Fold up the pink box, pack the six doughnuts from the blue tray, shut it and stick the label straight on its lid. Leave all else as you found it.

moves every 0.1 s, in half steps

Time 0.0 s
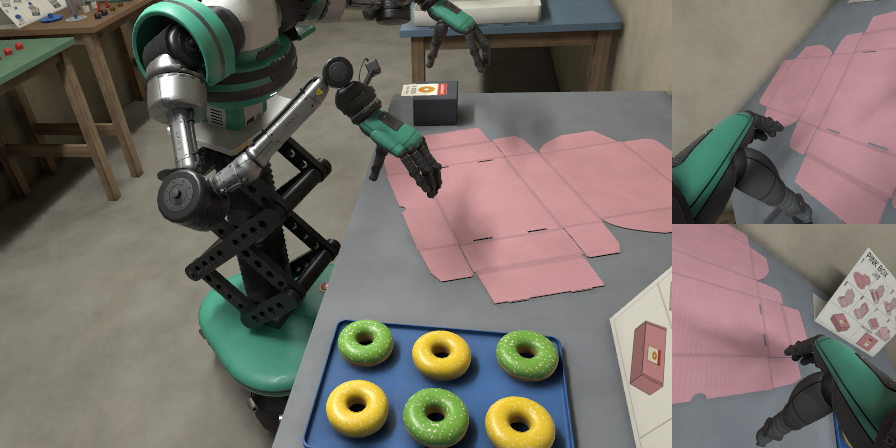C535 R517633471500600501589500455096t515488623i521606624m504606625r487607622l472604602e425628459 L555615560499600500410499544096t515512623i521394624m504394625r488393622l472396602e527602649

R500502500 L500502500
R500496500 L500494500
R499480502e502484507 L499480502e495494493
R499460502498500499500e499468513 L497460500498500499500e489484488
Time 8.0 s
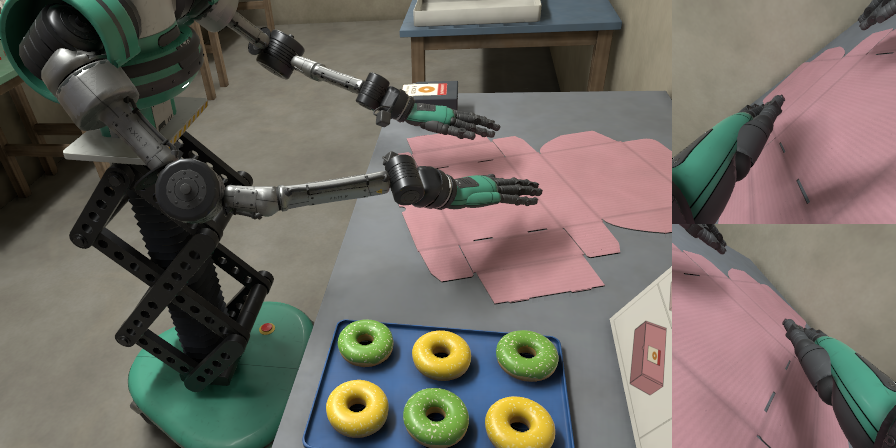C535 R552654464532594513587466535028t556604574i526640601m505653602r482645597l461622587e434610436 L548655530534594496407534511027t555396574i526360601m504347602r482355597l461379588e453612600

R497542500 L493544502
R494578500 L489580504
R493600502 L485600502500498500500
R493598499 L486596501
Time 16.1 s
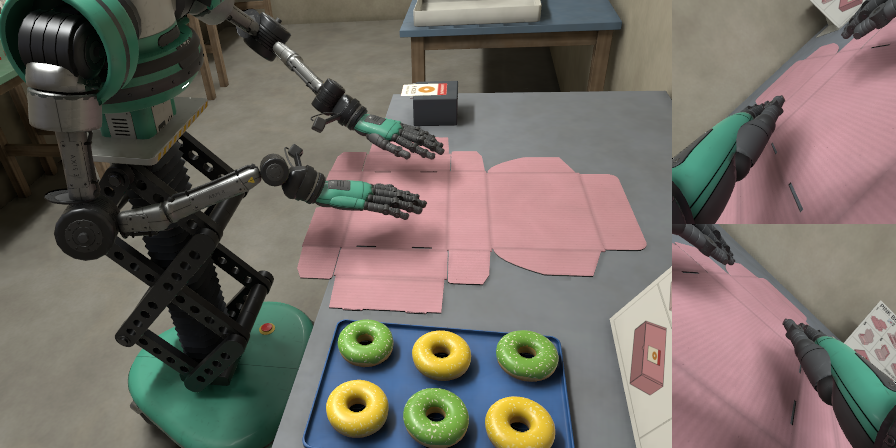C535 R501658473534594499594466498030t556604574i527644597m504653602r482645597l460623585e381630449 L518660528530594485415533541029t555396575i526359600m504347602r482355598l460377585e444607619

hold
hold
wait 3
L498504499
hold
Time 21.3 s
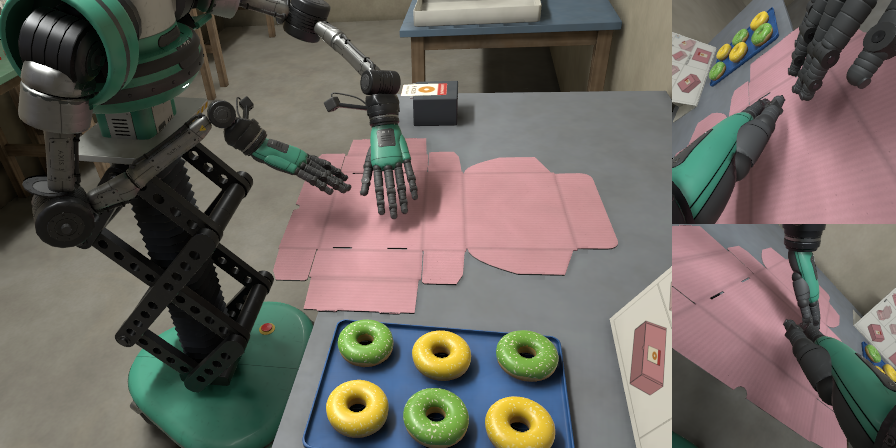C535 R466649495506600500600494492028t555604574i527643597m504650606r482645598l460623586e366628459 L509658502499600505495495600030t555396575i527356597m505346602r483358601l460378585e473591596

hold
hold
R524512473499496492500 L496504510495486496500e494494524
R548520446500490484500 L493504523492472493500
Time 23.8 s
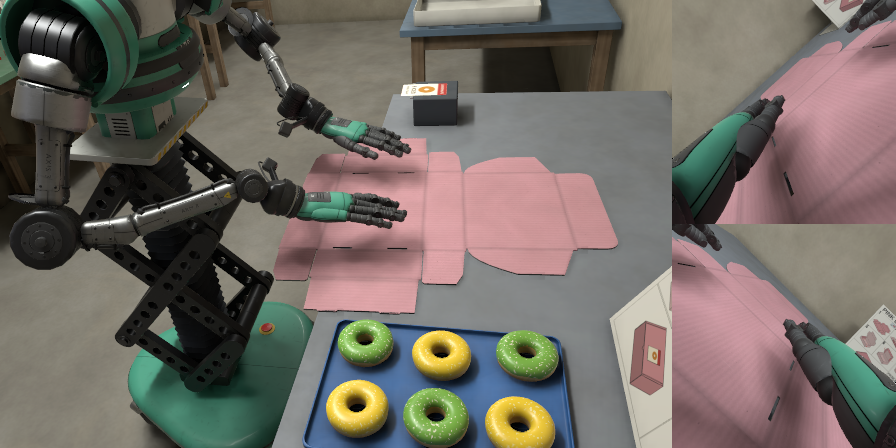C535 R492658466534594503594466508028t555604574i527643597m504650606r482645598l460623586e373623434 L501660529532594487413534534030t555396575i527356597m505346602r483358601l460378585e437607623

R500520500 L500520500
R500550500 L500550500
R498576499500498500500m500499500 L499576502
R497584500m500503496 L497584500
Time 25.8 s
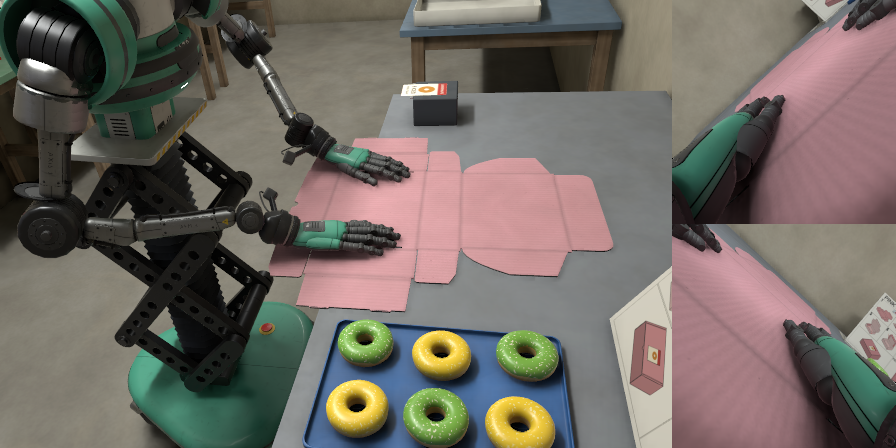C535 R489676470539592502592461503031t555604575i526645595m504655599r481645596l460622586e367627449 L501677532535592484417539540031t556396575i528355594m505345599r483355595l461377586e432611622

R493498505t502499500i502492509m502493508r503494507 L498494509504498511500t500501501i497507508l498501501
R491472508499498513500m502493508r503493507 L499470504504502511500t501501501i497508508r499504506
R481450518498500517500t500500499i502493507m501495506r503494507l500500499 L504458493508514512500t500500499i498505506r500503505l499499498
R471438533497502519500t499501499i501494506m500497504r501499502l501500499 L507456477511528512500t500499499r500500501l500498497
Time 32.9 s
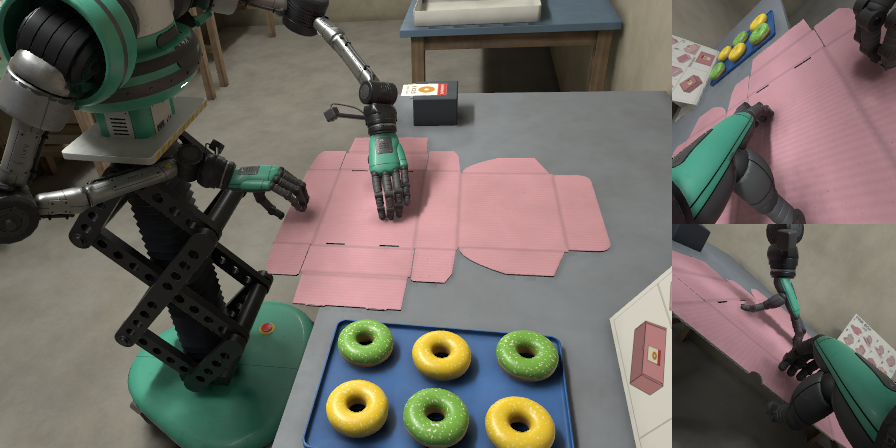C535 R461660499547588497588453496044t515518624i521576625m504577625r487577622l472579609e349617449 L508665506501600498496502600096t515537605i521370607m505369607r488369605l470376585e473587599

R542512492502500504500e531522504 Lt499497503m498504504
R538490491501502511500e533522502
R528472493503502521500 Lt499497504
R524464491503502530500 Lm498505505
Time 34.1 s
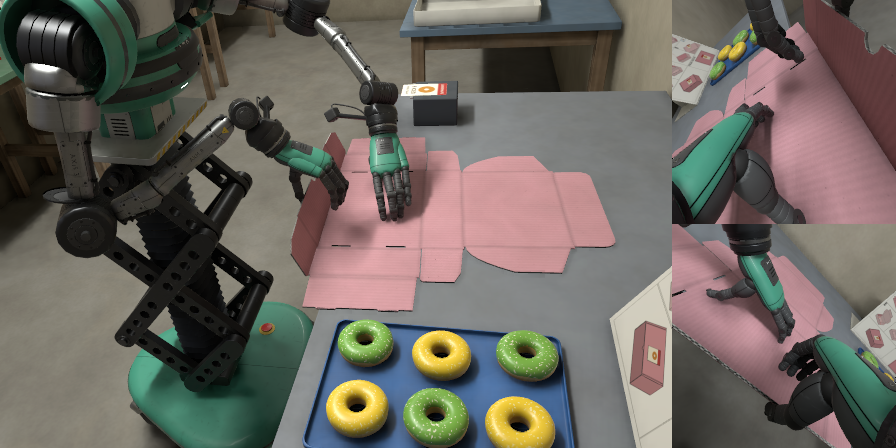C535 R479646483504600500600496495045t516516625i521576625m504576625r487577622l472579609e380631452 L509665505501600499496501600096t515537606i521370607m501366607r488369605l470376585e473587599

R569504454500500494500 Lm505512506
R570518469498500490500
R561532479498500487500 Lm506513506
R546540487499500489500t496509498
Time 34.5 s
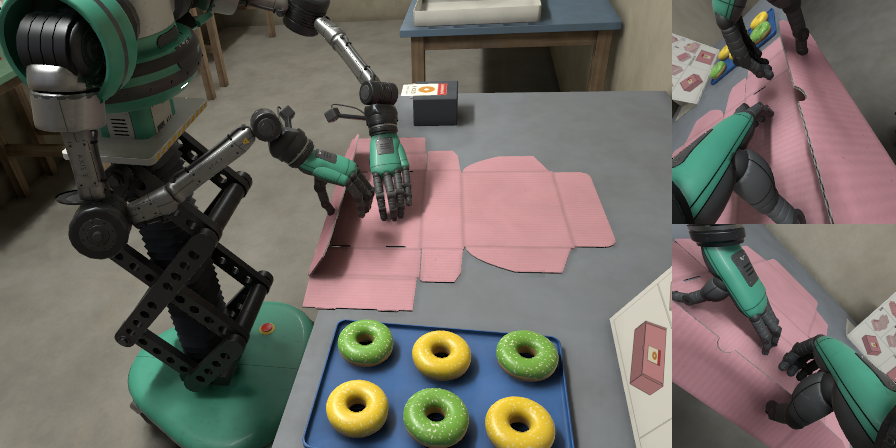C535 R491649478510600499599490495043t516519625i521576625m504576625r487577622l472579609e386631450 L509665505501600499495501600096t516537606i521370607m502367607r488369605l470376585e473587599

R528542490501500490500 Lm506514506
R517532493 Lm506514506
R509530492498500496500 Lm505514506
L496534507t498495503m505514506
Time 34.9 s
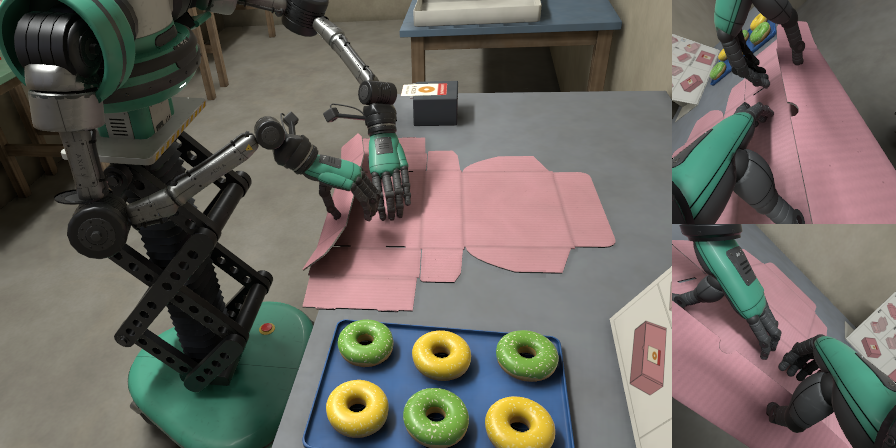C535 R493651478513599500599487495045t515517624i521576625m504576625r487577622l472579609e386631450 L508664505501600499495501600096t514537606i521370607m504369607r488369605l470376585e473588598

L498536506t499496503m504513506
R508530491t497509500
R508530491498500499500t497510500 Lm504513507
Lt500495504
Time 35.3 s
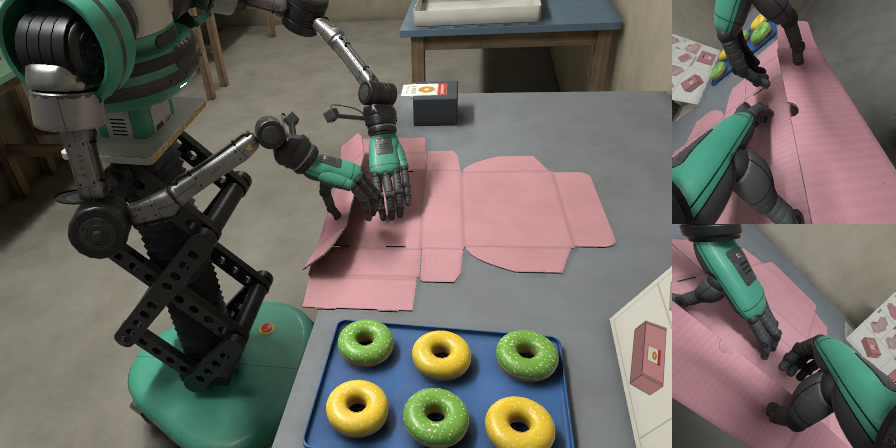C535 R493651478513599500599487495045t514516624i521576625m504576625r487577622l472579609e387631450 L508665505501600498495502600096t514537605i521370607m505370607r488369605l470376585e473588598

Rt498510500
Lm503513507
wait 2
Rt498510499 Lm503513508
hold
Rt498511499 Lt501495504
L498536509
R506526490
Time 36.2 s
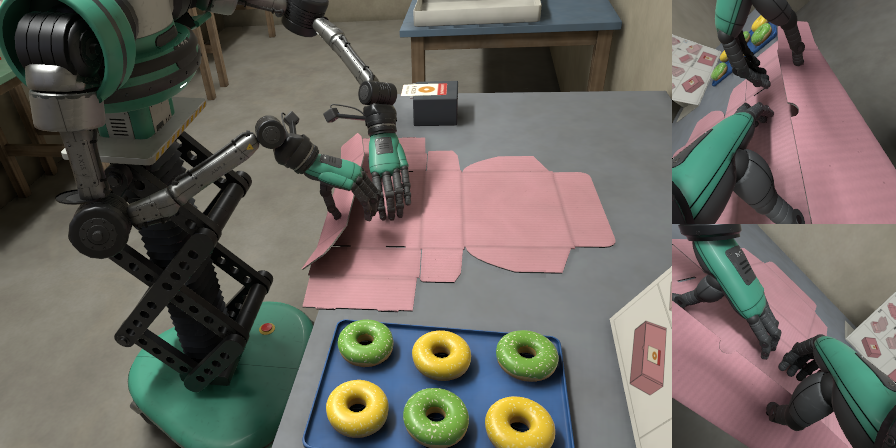C535 R493651478512599500599488495045t515517624i521576625m504576625r487577622l472579609e387631451 L508665505501600498495502600096t514537605i521370607m504370608r488369605l470376585e473588599

R503502487499498502500t499511499
R500472482499494504500
R507440471499494507500t497509499
R515426465501492511500
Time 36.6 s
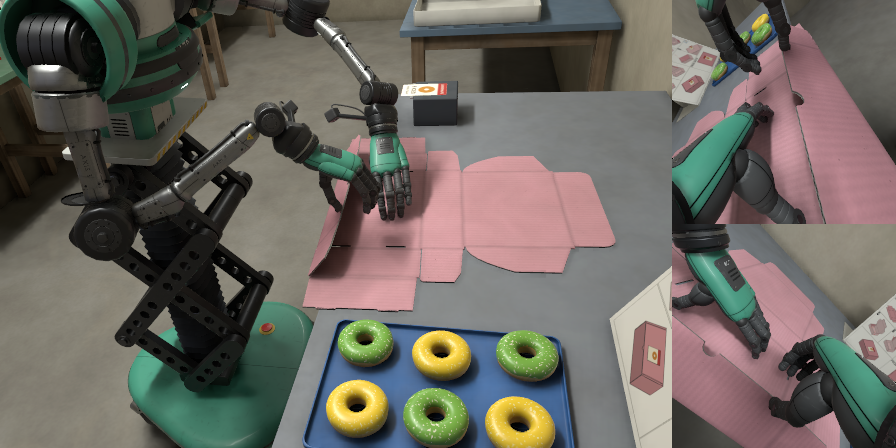C535 R492642474508600500600492498037t514525624i521576625m504576625r487577622l472579609e390631448 L509665505501600497496503600096t516537605i521370607m506370608r488369605l470376585e473588599

R530442457501482508500t499502500 L495534509m501512507
R541466451502470504500t501496500
R546490447501462498500t502492500 Lm501512507
R548500452504460495500t502492500
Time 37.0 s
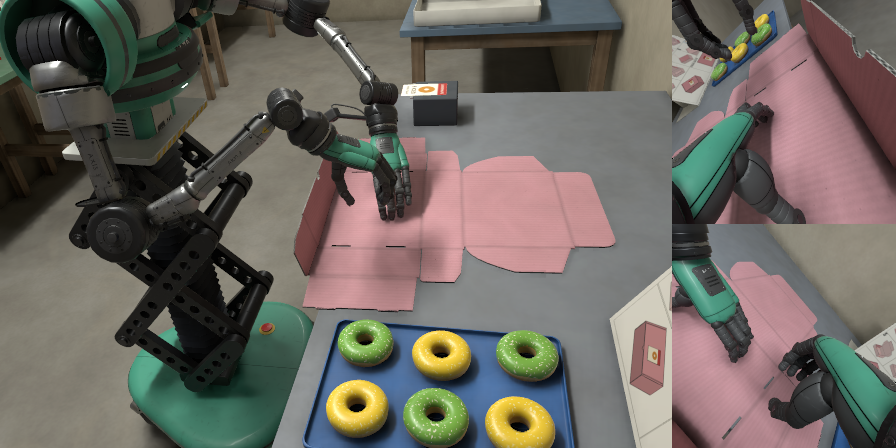C535 R500636465506600501598494519041t515521624i521576625m504576625r487577622l472579609e401628441 L509665505501600497496503600096t516537605i521370607m505370608r488369605l470376585e473588599

R545506455505458494500 Lm500512507
R545506457504460493500
R547506456502460494500 Lt499494505
R547506456502460494500
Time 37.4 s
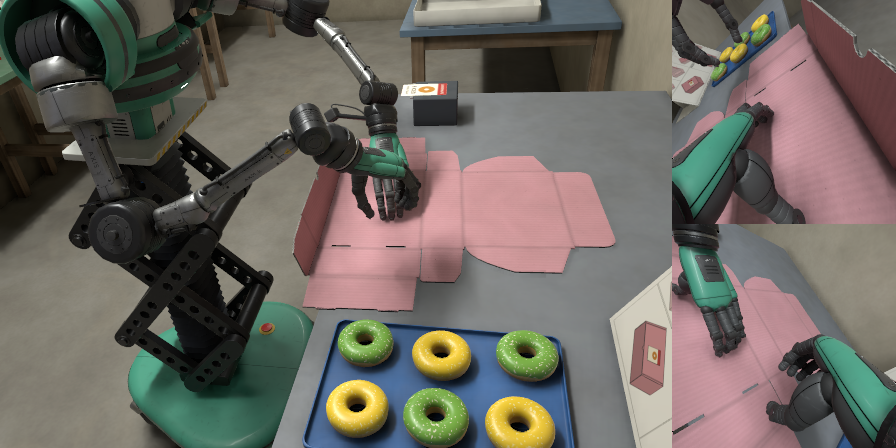C535 R509636457509599506588490546044t515518624i521576625m504576625r487577622l472579609e407623433 L508665505501600497496503600096t515537605i521370607m504370608r488369605l470376585e473588599

R545506455505460494500
R545510455505460494500 Lm501511507
R547516456502460494500
R548526457501460496500
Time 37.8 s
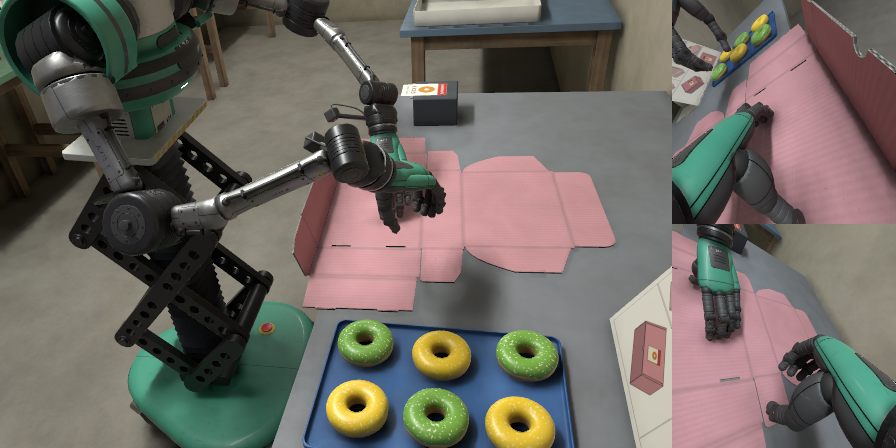C535 R517637448510599511571485569044t515518624i521576625m504576625r487577622l472579609e416617428 L508664505501600497496503600096t515537605i521370607m504370608r488369605l470376585e473588599

R551544460503460497500
R553560464503462497500 Lm500511506
R548576470501468498500
R541580478501476498500
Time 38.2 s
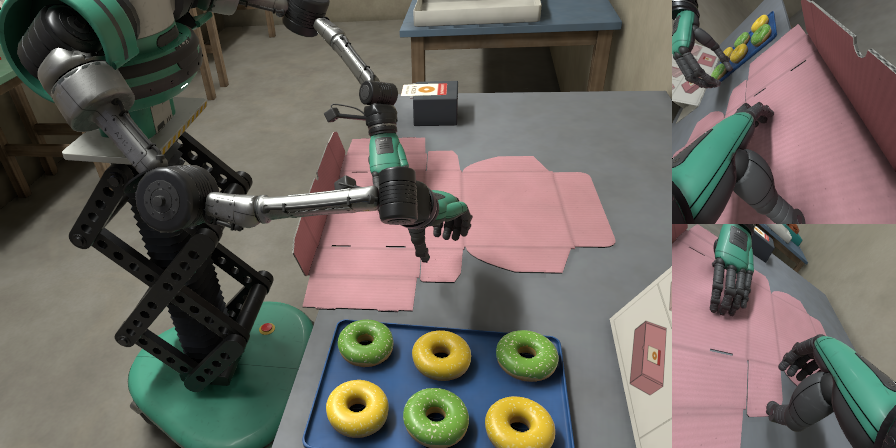C535 R527649441509598515552483584044t515518624i521576625m504576625r487577622l472579609e431608430 L508664505501600497496503600096t515537605i521370607m504370608r488369605l470376585e473588599

R526568486498486499500 L498532509t499494505
R514550493498494499500
R505536497
R503528497
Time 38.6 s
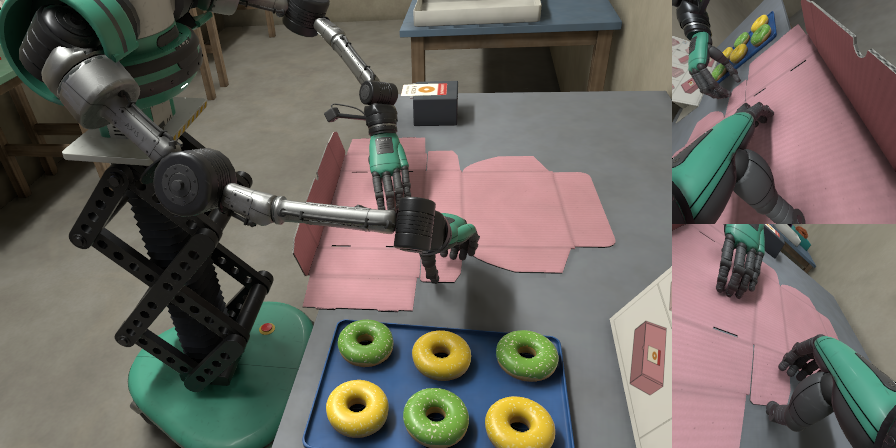C535 R529657440509598515548482586044t515518624i521576625m504576625r487577622l472579609e438604433 L508664505501600497496503600096t515537605i521370607m504370608r488369605l470376585e473588599

R501518498499500502500 Lm500510506
hold
hold
R503508500t500499501
R503514500
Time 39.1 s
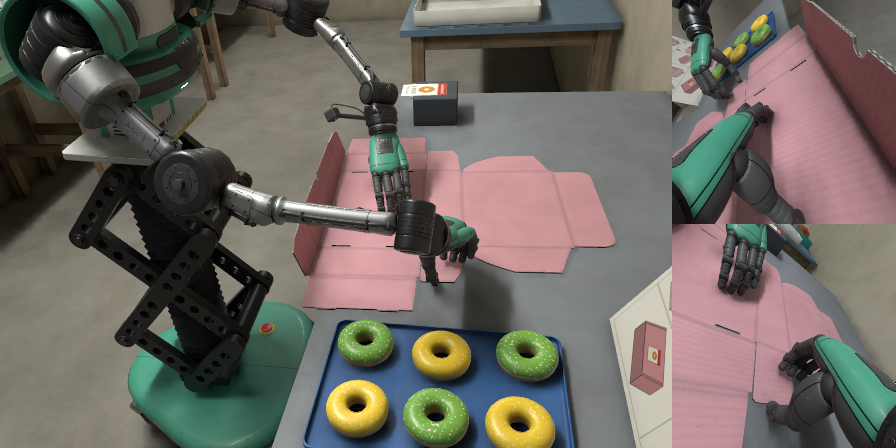C535 R529658440508599515548483586044t515518624i521576625m504576625r487577622l472579609e438604433 L508664505501600498496503600096t515537605i521370607m504370608r488369605l470376585e473588599

R503506500
R503506500
Lt499494505m501510505
Rt500499500
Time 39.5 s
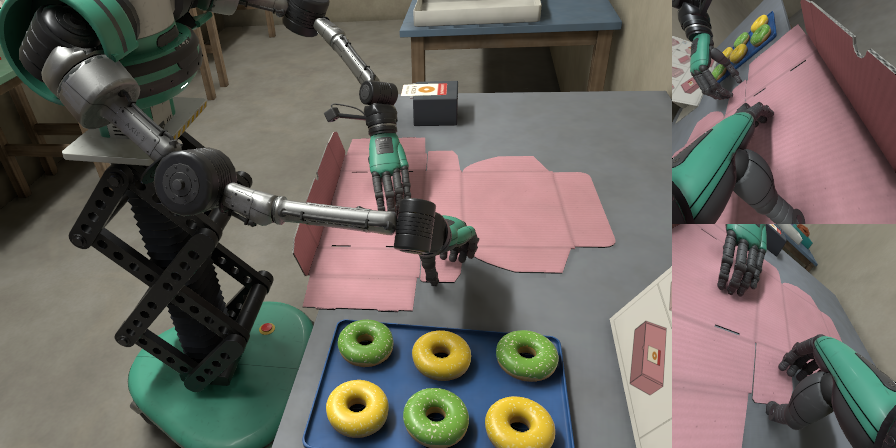C535 R529658440508599515548483586044t515518625i521576625m504576625r487577622l472579609e438604433 L508664505501600498496502600096t515537605i521370607m504370608r488369605l470376585e473588599

hold
hold
R510510501503494500500
R514510505503490500500
R514512512 L498532509
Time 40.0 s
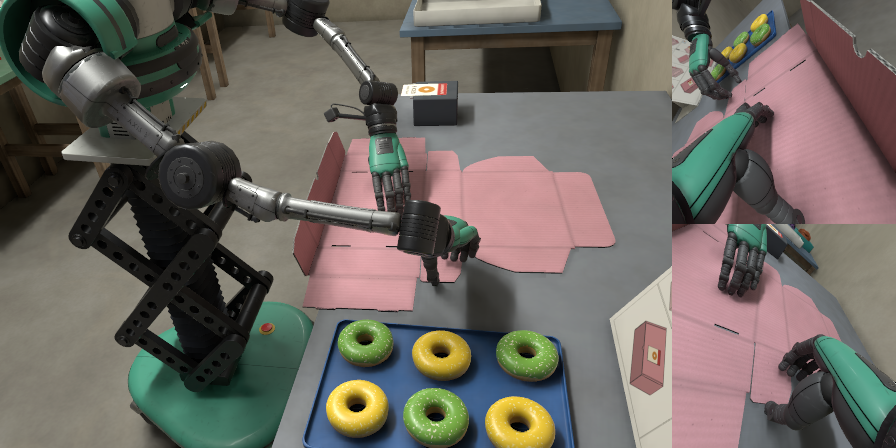C535 R530658440508598516545482587045t517517625i521576625m504576625r487577622l472579609e441601434 L508665505501600498496502600096t515537605i521370607m504370608r488369605l470376585e473588599

R510512516500496500500
R507512517t497501500
R505512518
Rt498505499
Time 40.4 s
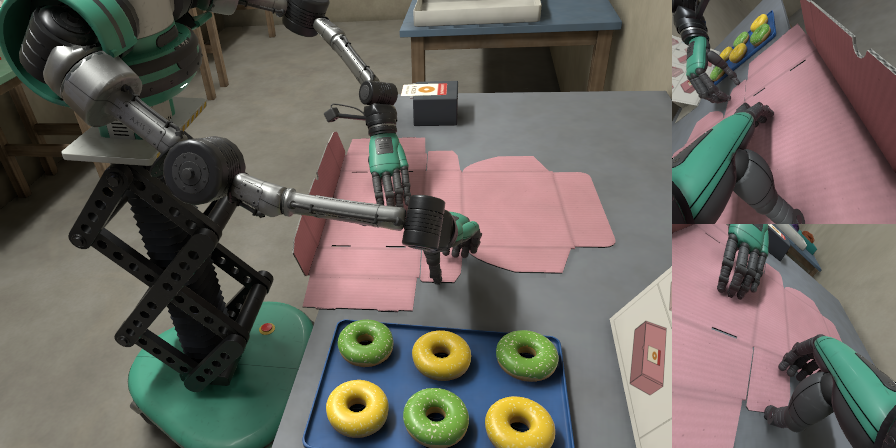C535 R531658443508599515544483588049t514512625i521576625m504576625r487577622l472579609e442601435 L508665505501600498496502600096t515537605i521370607m504370608r488369605l470376585e473588599

R505512510t499506499
R503504505t500508499 Lm501510506
R503494505t501509500
R506482505t501510500
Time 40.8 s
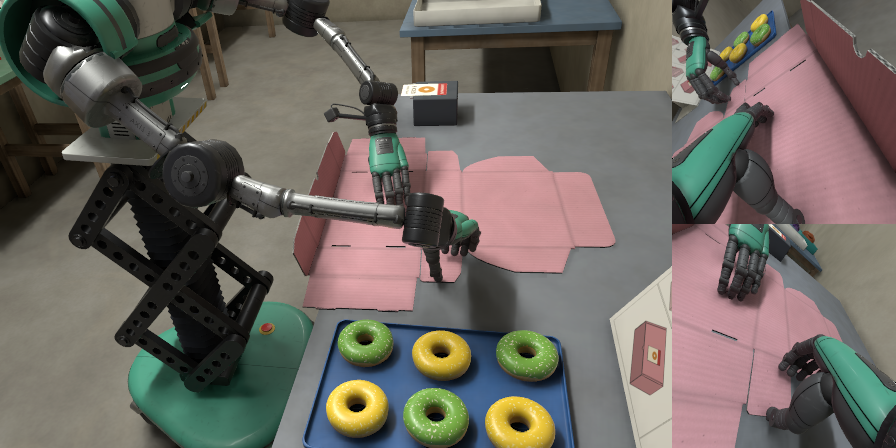C535 R530657444507599515544483588050t512512624i521576625m504576625r487577622l472579609e441602435 L508665505501600498496502600096t515537605i521370607m504370608r488369605l470376585e473588599

R508470507t503511500
R506460511t503513499
R505456515t502514499
R505470515t503514499
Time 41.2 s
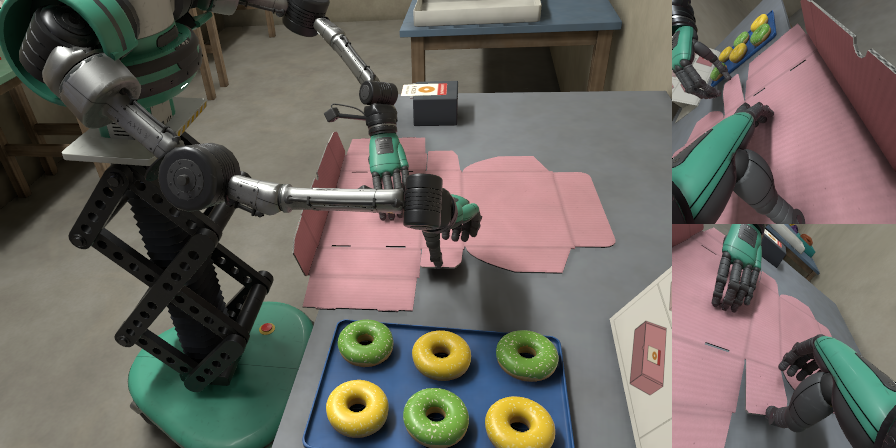C535 R531649445508598515544483588048t513513625i521576625m504576625r487577622l472579609e440602433 L508665505501600498496502600096t515537605i521370607m504370608r488369605l470376585e473588599

Rt503514499 Lm501509506
hold
R506506505t503514498
Rt504514498
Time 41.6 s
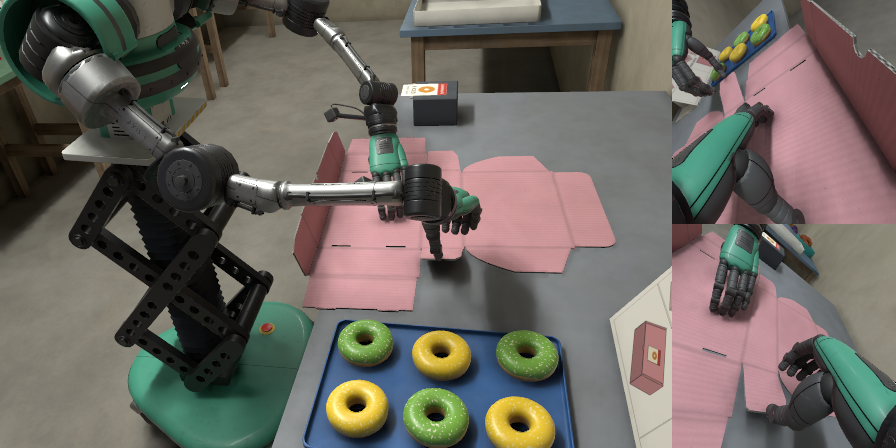C535 R531647445508599515544483588046t514515625i521576625m504576625r487577622l472579609e440602433 L508665505501600498496502600096t515537605i521370607m504370608r488369605l470376585e473588599

Rt504514498
R507494517t503514498
R509474535t503514498 Lm501509507
R512460556t503515498
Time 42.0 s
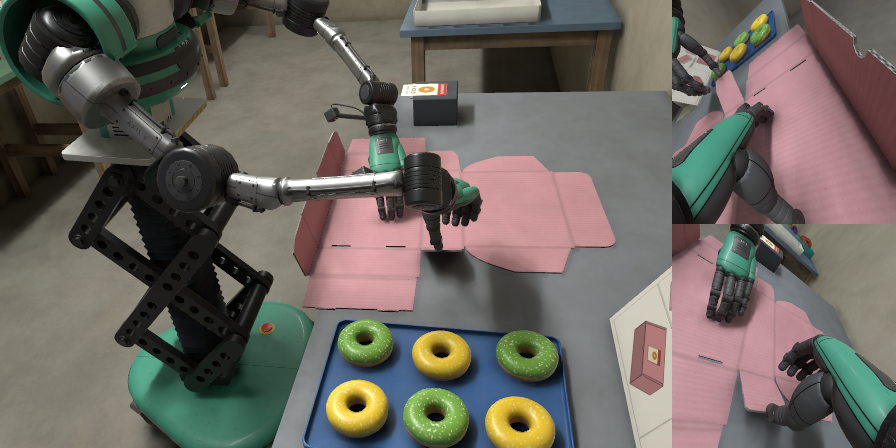C535 R531643448508599515544483588046t514515625i521576625m504576625r487577622l472579609e440603433 L508664505501600498496502600096t515537605i521370607m504370608r488369605l470376585e473588599

R516460573
R516476581t504516497 Lm501509506
R518498585506500500500 Lt500494505
R517526584508500499500t503513498 Lm502509505
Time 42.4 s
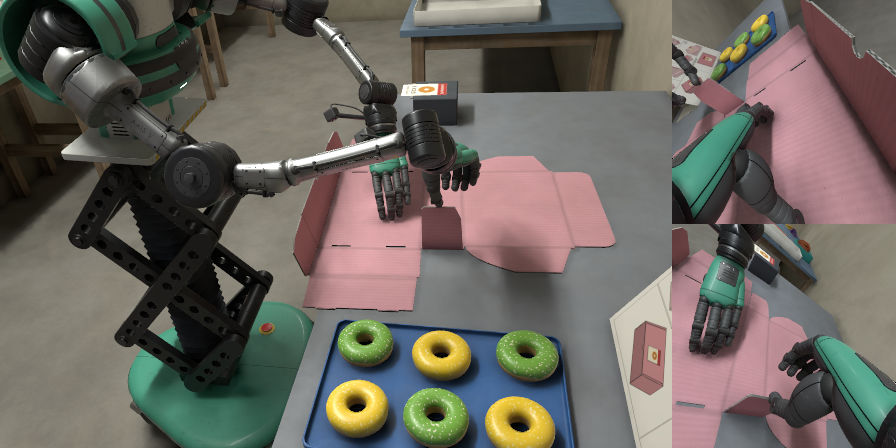C535 R534636464508598516543482588030t519532621i521576625m504576625r487577622l472579609e441604437 L508664505501600497496503600096t514537605i521370607m504369609r488369605l470376585e473588599

R516544578511500496500t500502500
R514554566512500495500t498494502
R512566556514500493500t496488504
R508574542510500495500t495484504 Lm501510505
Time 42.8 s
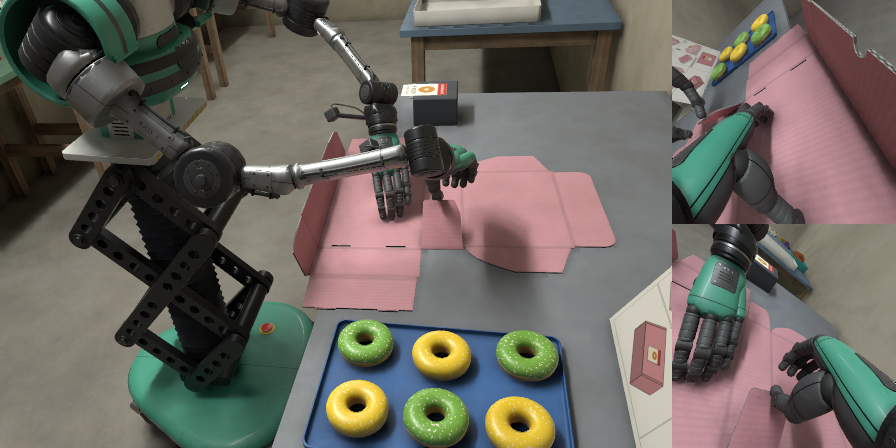C535 R536646477511596524542474587029t519532622i521576625m504576625r487577622l472579609e441608445 L508664505501600498496502600096t515537605i521370607m504369608r488369605l470376585e473588599

R507582525505500497500t494480505
R507562517t497486502
R505534507t498490501
R503498500493498502500 Lm500509505
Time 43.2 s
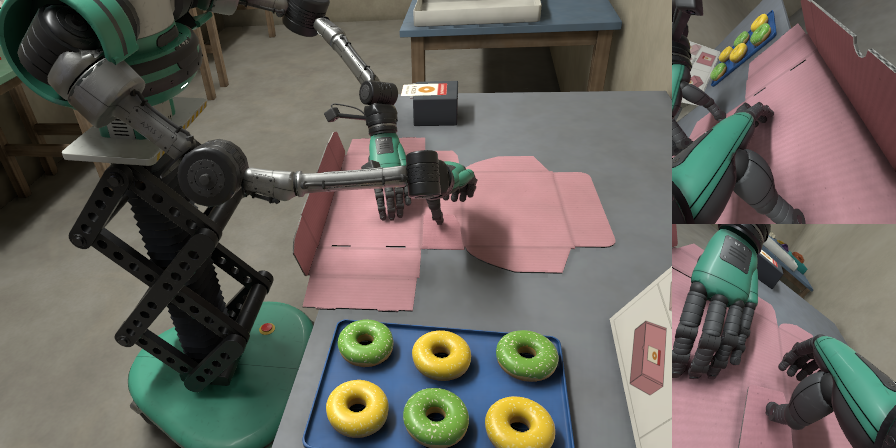C535 R536654480512596525542472586045t515517625i521576625m504576625r487577622l472579609e441609448 L508664505501600498496502600096t515537605i521370607m504370608r488369605l470376585e473588599

R500472497483492507500 L496532507
R503440497477488511500
R503422497472484513500
R501422490471484512500t501503499
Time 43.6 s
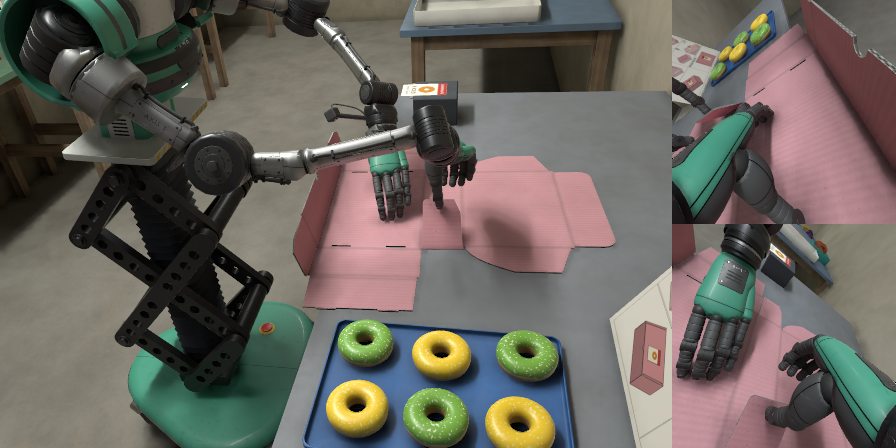C535 R535642479504600509535490593049t514512625i521576625m504576625r487577622l472579609e445604447 L508665505501600498496502600096t515537605i521370607m504370608r488369605l470376585e473588599

R496432475471484512500t501505499
R491452452472486510500
R487474430475486510500
R485494420476488509500 Lm501510506
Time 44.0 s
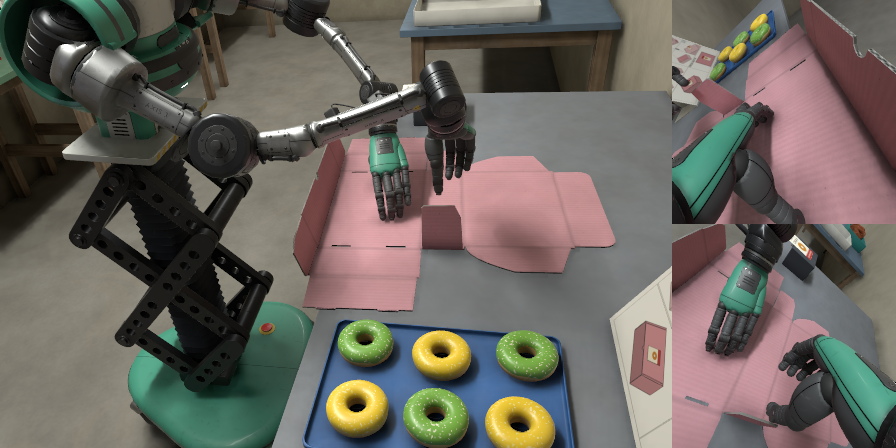C535 R533632468498599490526510596045t515517624i521576625m504576625r487577622l472579609e449596443 L508665505501600498496502600096t515537605i521370607m504370608r488369605l470376585e473588599

R487508422476488509500
R491524441481492507500
R498540469489496504500
R501552493496498502500
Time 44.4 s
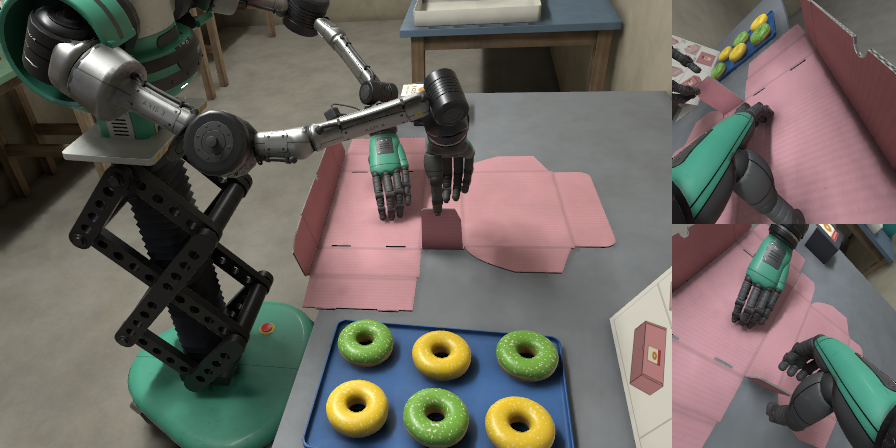C535 R530637457495598479521521595045t515517624i521576625m504576625r487577622l472579609e449594440 L508665505501600498496502600096t515537605i521370607m504370608r488369605l470376585e473588599

R503556500496500502500
R504544501
R504526501 Lm501510507
hold
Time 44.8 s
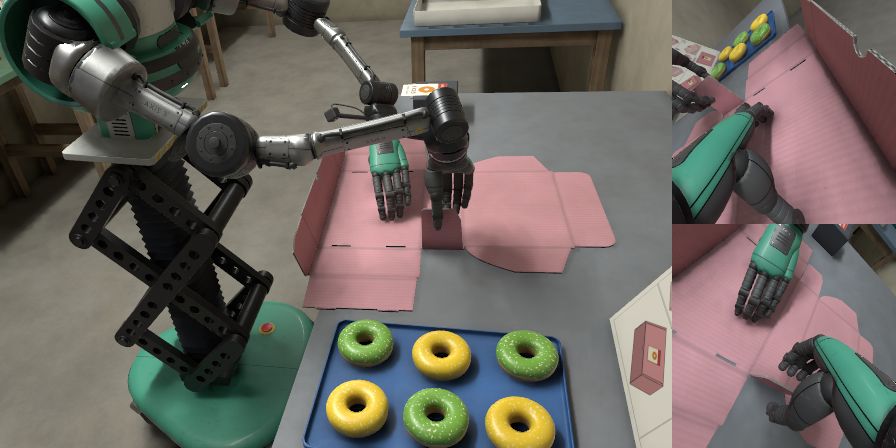C535 R531644457495597477521523595045t515517624i521576625m504576625r487577622l472579609e449595441 L508664505501600498496502600096t515537605i521370607m504369608r488369605l470376585e473588599

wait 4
R504506498 Lm500509506
hold
R506506500
Lt499493506
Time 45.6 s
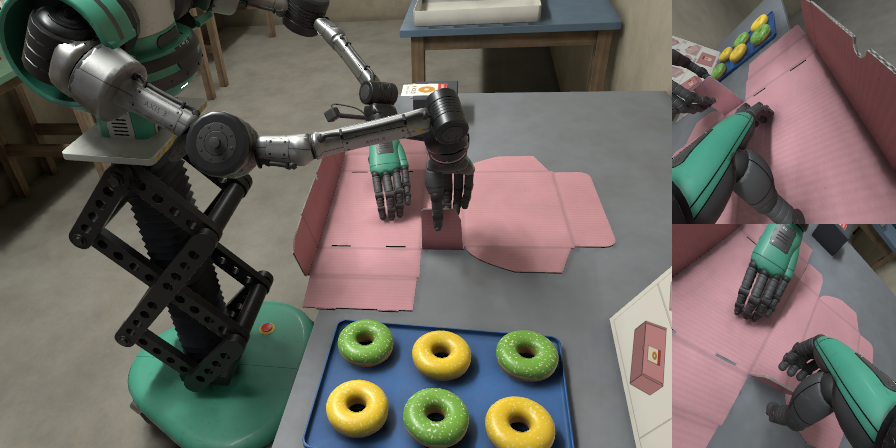C535 R531644457495597477521523595045t515517624i521576625m504576625r487577622l472579609e449595441 L508664505501600498496502600096t515537605i521370607m504370608r488369605l470376585e473588599

hold
hold
Rt502514500i501493501m500514500r500515500
Rt503522499i501485497m500516502r501516500
Rt503523498i501484497m500516501r500516500 Lm501510505
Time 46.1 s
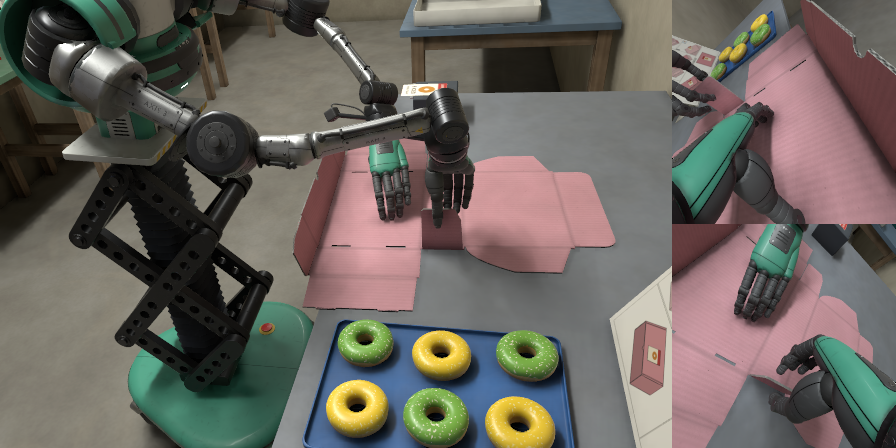C535 R531644457495597477521523595030t517533624i522565624m504590626r488591622l472579609e449595442 L508664505501600498496502600096t515537605i521370607m504369608r488369605l470376585e473588599

Rt503522496i500485495m500517499r500514499
Ri499488497m500517499r500511499
Rt501509498i499489497m500513499r500509499
Rt501513495i499488496r500507499
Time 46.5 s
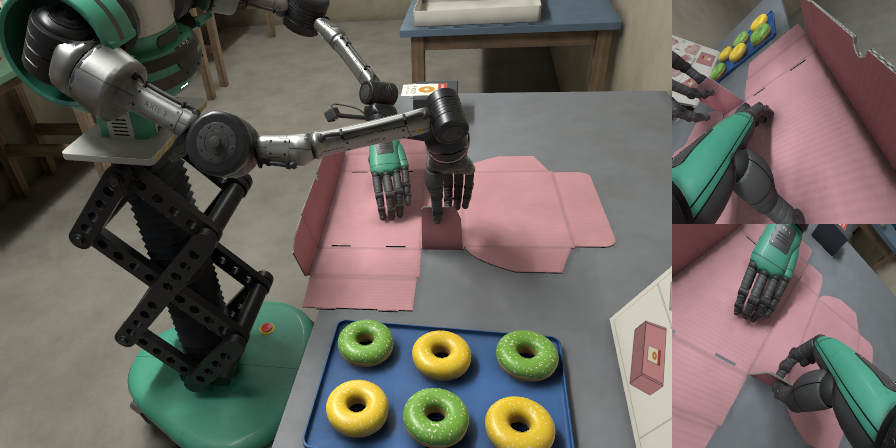C535 R531644457495597477521523595025t518543623i522557622m504609625r488605621l472579609e449595442 L508664505501600498496502600096t515537605i521370607m504370608r488369605l470376585e473588599

Rt502519491r500506499
Rt501521491
Rt501522490
Rt500523489
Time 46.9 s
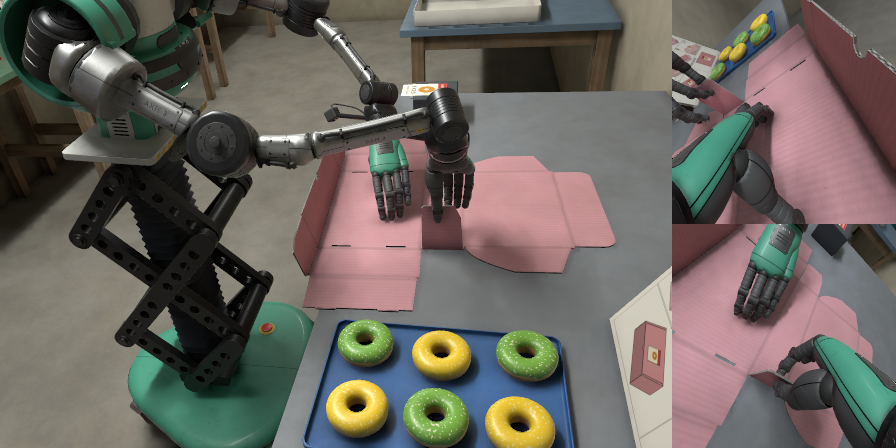C535 R531644457495597478521523595023t518547622i522559623m504610625r488609620l472579609e449595441 L508664505501600498496502600096t515537605i521370607m504370608r488369605l470376585e473588599

Rt500521490i498488495
hold
hold
R486502501
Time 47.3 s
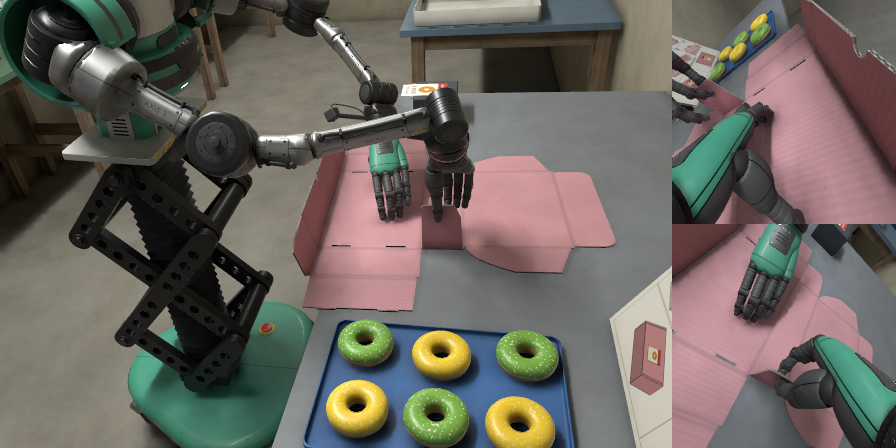C535 R531644457495597478521523595022t517548622i521560623m504610625r488609620l472579609e449595441 L508664505501600498496502600096t515537605i521370607m504370608r488369605l470376585e473588599

R468500503
R449502506
R442508508
R440518508 Lm500510506
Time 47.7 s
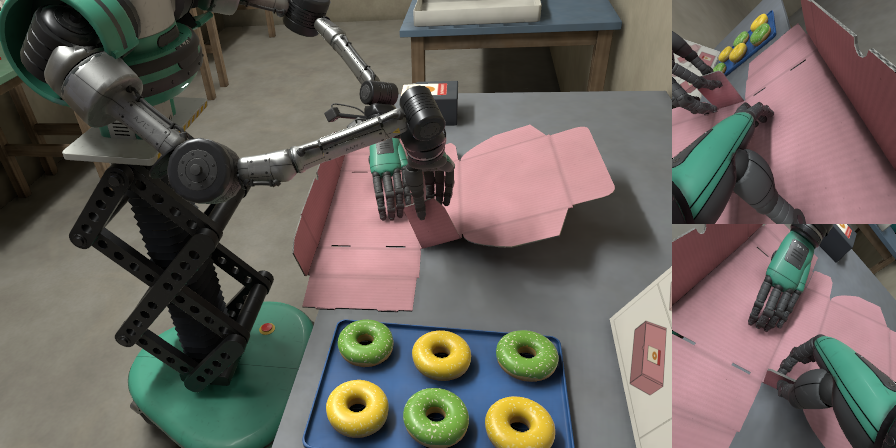C535 R521643459496597478522523595022t513549622i521561623m504610625r488609620l472579609e442602436 L508664505501600498496502600096t515537605i521370607m505370608r488369605l470376585e473588599

R440528508
R445538508
R451546507
R461550505
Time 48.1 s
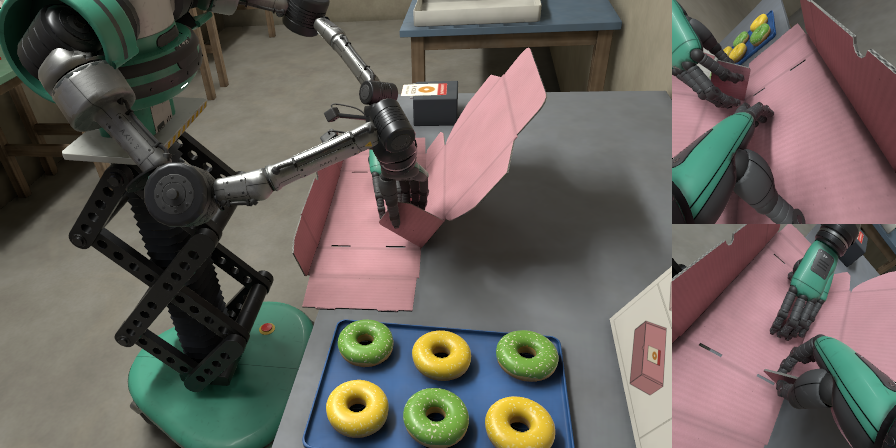C535 R511648460496597478522522595022t514549622i521561623m504610625r488609620l472579609e432609433 L508664505501600498496502600096t515537605i521370607m504370608r488369605l470376585e473588599

R469552502
R479546503 Lt498493506m500510507
R486542501
R492536501
